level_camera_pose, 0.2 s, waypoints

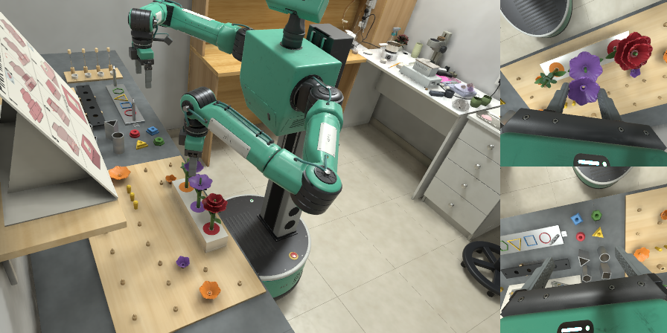R -301 654 1288, 0 100 0, 49 0 -87, 110. L -62 695 857, 0 100 0, -1 0 -100, 52. Base. Camera 922, 9 62 78, 99 -15 0
R425663572500600500549500413110 L485674464500600500499500400052 B500500500

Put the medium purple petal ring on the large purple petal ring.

R424664572 L485675464501600499499499400051
